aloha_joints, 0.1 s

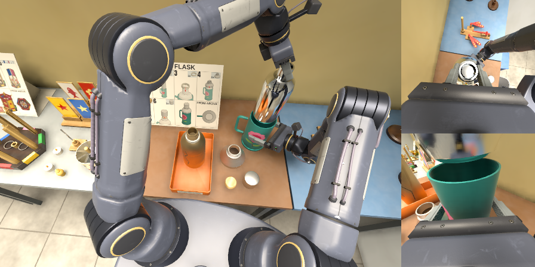R joints 2 68 -31 96 103 79 16, 539 -125 105, 45 85 -27, 88 -47 0, 103. L joints -34 43 -4 61 9 64 131, 541 -127 417, 12 -52 -85, -97 -23 0, 40. Torso joints 579. Base. Head 13 58. Camera 41 14 798, 51 12 -85, 22 -97 0
[-0.601, 0.755, -0.061, 1.067, 0.155, 1.112, 2.286, 0.37, 0.031, 1.183, -0.532, 1.683, 1.789, 1.382, 0.279, 0.94, 0.579, 0.000, 0.000, 0.000, 0.226, 1.012]

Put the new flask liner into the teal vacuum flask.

[-0.596, 0.758, -0.060, 1.090, 0.158, 1.086, 2.277, 0.28, 0.030, 1.184, -0.533, 1.682, 1.789, 1.381, 0.281, 0.85, 0.579, 0.000, 0.000, 0.000, 0.223, 1.009]
